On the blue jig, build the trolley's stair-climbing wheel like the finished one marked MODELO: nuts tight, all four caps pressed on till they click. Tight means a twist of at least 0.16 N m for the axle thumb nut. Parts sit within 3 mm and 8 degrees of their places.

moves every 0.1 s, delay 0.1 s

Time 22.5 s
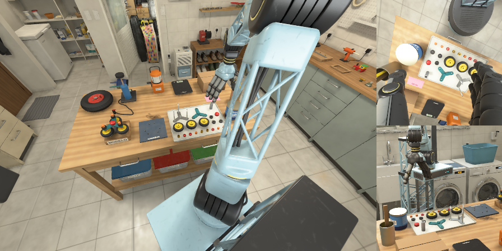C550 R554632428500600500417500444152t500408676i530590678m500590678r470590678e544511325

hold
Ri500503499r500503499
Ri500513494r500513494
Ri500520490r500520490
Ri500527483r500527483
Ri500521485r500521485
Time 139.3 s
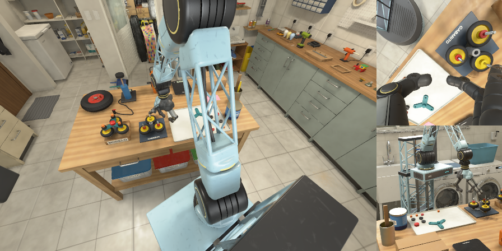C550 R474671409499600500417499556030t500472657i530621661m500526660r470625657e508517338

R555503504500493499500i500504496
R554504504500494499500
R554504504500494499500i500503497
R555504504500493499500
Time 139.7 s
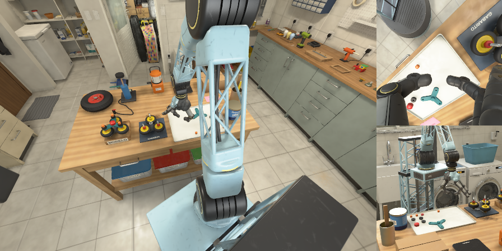C550 R498672411500600500412499547030t500472657i530621660m500526660r470625657e519515338

R555504504500493500500
R553505504500494500500i500504496
R552506504500494499500e526503505
R550509503500494499500e525504507
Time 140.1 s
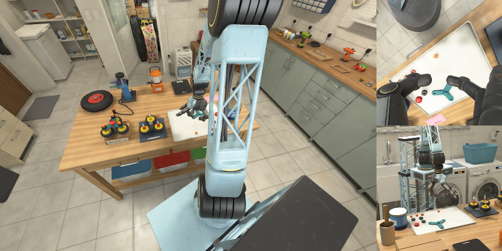C550 R521675412499600500407499538030t500472657i530622659m500526660r470625657e530516339

R549512503500494499500i500503497
R544517503500494499500
R539521504500495500500i500503497
R531527503500497500500
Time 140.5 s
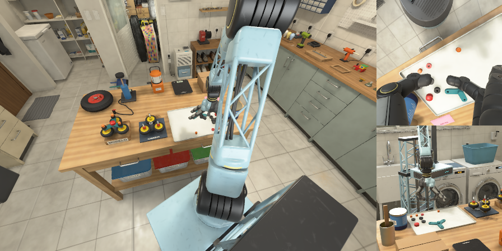C550 R542683414499600500404499529030t500472657i530621660m500526660r470625657e540520345

R523531502500498499500
R512530500500498499500i500503497
R505524500
R501513499
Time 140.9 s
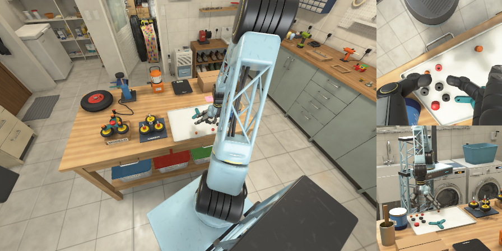C550 R547694414500600499404500527030t500472657i530620661m500526660r470625657e545526354

Ri500503497
R499500500
Ri500503497
Ri500503497
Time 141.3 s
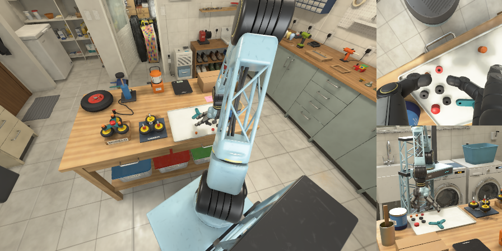C550 R547695414500600500404500527030t500472657i530618663m500526660r470625657e544527355

Ri500503497
Ri500503497
hold
Ri500505496
hold
Ri500506495
